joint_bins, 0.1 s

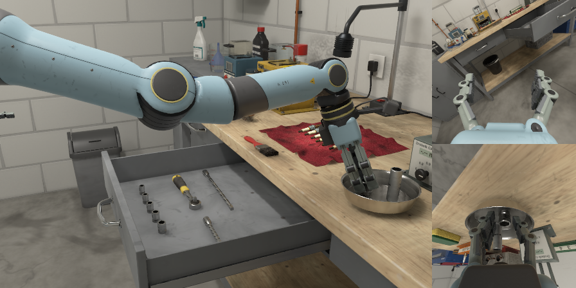R joints 46 54 37 19 -77 -139, 435 -833 193, 6 -41 -91, 99 16 -1, 36. L joints 39 30 26 104 -92 43, 567 352 124, 38 -91 -17, -86 -28 -43, 104. Torso joints 465. Camera -372 -862 557, 86 38 -35, 40 -92 -1

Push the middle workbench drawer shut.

129 129 129 131 126 127 88 128 128 128 128 128 128 255 128
